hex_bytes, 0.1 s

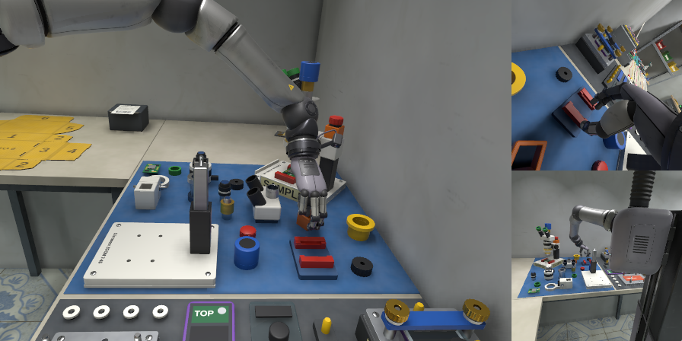R 129 340 543, 2 100 -1, 14 -1 -99, 33, tips 12 17 104, 19 62 105, 5 62 105, -9 34 56. Base. Camera 413, 3 42 91, 100 -7 0

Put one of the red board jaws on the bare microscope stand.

80480A8337FE7FF80D993800800800800800800800800800800800800800800800
